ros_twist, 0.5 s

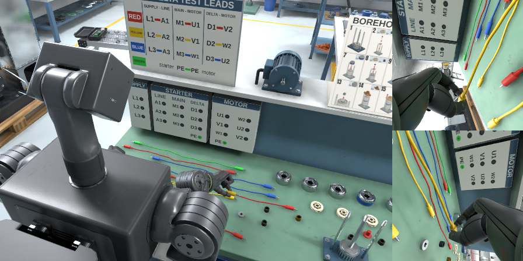R 439 -200 93, 12 -63 -77, 99 6 11, 2, tips 11 29 105, 13 49 106, 6 38 53, -8 36 47, -18 35 43. L 422 247 93, 7 64 -76, -99 -4 -12, 2, tips 12 -29 104, 14 -49 105, 6 -38 52, -9 -36 47, -18 -35 42. Base. Camera -260 -311 889, 75 25 -61, 33 -94 2

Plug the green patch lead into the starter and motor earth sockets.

right_twist: {linear: {x: -0.079, y: -0.017, z: -0.124}, angular: {x: 0.00, y: 0.11, z: 0.01}}
right_gripper: {position: 0.000}
right_thumb: {thumb_x: -0.001, thumb_y: -0.006, thumb_z: 0.003}
right_index: {index_x: -0.001, index_y: 0.007, index_z: 0.002}
right_middle: {middle_x: 0.000, middle_y: 0.000, middle_z: 0.000}
right_ring: {ring_x: 0.000, ring_y: 0.000, ring_z: 0.000}
right_little: {little_x: 0.000, little_y: 0.000, little_z: 0.000}
left_twist: {linear: {x: -0.088, y: -0.016, z: -0.124}, angular: {x: -0.01, y: 0.11, z: 0.01}}
left_gripper: {position: 0.000}
left_thumb: {thumb_x: 0.000, thumb_y: 0.000, thumb_z: 0.000}
left_index: {index_x: 0.000, index_y: 0.000, index_z: 0.000}
left_middle: {middle_x: 0.000, middle_y: 0.000, middle_z: 0.000}
left_ring: {ring_x: 0.000, ring_y: 0.000, ring_z: 0.000}
left_little: {little_x: 0.000, little_y: 0.000, little_z: 0.000}
cmd_vel: {linear: {x: 0.000, y: 0.000}, angular: {z: 0.000}}
